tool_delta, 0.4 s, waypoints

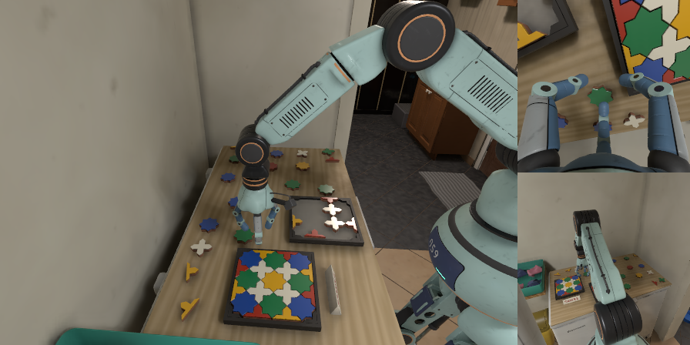R -10 527 566, 2 100 1, -82 2 -57, 52, tips 0 -34 147, 30 17 146, -30 17 147. Base. Camera 591, -1 52 85, 100 1 0

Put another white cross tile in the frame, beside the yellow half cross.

R432612506497500480499t500500500i500500500m500500500 B500500500
